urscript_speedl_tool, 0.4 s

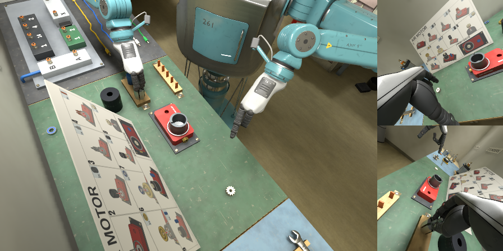R -124 543 504, -1 100 1, 33 1 -94, 3, tips 16 37 124, 24 56 125, 6 54 125. L 183 480 337, -1 100 0, 57 0 82, 72, tips 15 12 123, 15 -106 124, 6 -44 75. Base. Camera 621, 6 84 54, 100 -8 0

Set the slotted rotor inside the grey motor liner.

speedl(in_tool([0.008, 0.017, -0.139, 0.00, 0.00, 0.07]), a=5) # right
rq_move(255) # right
set_thumb([-0.002, 0.005, -0.003]) # right
set_index([-0.002, -0.004, -0.001]) # right
set_middle([0.000, -0.002, -0.003]) # right
speedl(in_tool([0.000, 0.000, 0.000, 0.00, 0.00, 0.00]), a=5) # left
rq_move(65) # left
set_thumb([0.000, 0.000, 0.000]) # left
set_index([0.000, 0.000, 0.000]) # left
set_middle([0.000, 0.000, 0.000]) # left
set_base([0.000, 0.000, 0.000])
